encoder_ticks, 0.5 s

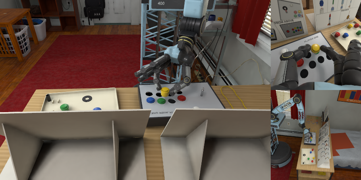R joints -6 47 0 129 37 -49 81, 714 -60 110, 69 -38 -62, -42 -90 9, 29, tips 0 -28 176, 30 113 166, 0 24 178, -30 114 166. Torso joints 583. Camera 1319 -152 537, -81 -3 -59, -4 100 0
1985,2583,2049,3521,2463,1491,2964,29,0,-28,176,30,113,166,0,24,178,-30,114,166,583

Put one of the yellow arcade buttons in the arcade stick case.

1962,2606,2064,3519,2470,1467,2968,14,0,-24,175,30,117,164,0,19,177,-30,114,166,583
